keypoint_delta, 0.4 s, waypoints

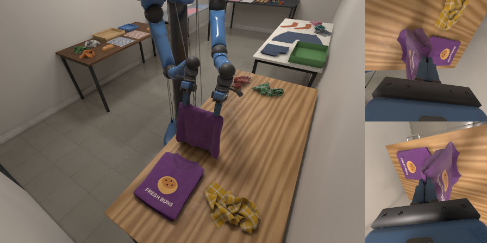R -9 649 841, -20 88 -42, 45 46 76, 6. L 156 648 745, -18 94 -30, -47 -35 -81, 4. Base. Camera 1798, -3 68 73, 100 4 0

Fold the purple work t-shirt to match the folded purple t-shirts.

R500500500502501504498497497 L500500500502501504498498497 B507491500
